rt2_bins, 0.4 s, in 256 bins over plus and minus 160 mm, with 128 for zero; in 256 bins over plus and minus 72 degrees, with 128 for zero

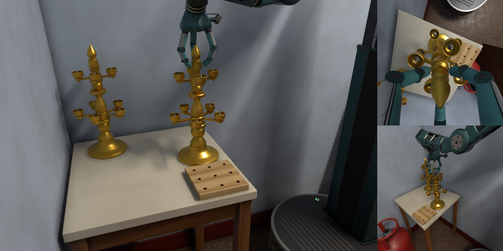R 609 -62 1061, 0 0 -100, 15 99 0, 40, tips 0 -29 152, 24 14 152, -24 14 152. Base. Camera 893 815 1252, -25 -88 -41, -96 29 -3

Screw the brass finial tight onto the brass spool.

0 128 128 128 128 128 115 182 128 127 128 129 129 128 127 129 128 128 128 128
